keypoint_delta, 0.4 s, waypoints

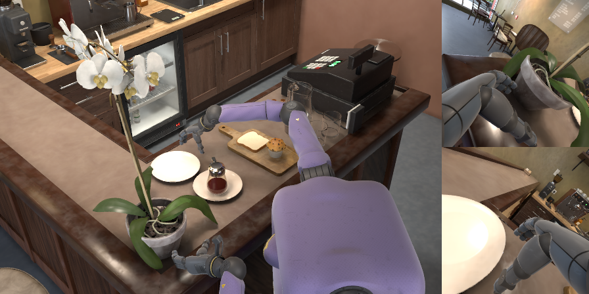R -141 1187 1634, -7 100 -6, -76 -1 66, 83, tips 17 -11 104, 26 92 107, 7 92 107. L -115 1158 1058, -16 33 93, 92 -29 26, 83, tips 17 11 104, 26 -92 107, 7 -92 107. Camera 1237, -1 59 81, 100 2 0

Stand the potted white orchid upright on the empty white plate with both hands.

R500504502500500500500500500t500500500i500500500 Lt500500500i500500500m500500500
